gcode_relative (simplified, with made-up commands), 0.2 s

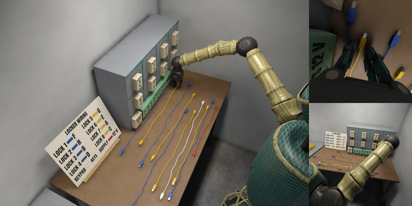R 874 -511 28, 1 -13 -99, -100 -9 0, 32. Base. Camera 295 818 1265, 36 -61 -71, -86 -51 0

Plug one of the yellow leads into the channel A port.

G91 G1 X-0.2 Y0.5 Z-0.8 A0.0 B0.1 C-0.5 S32.2
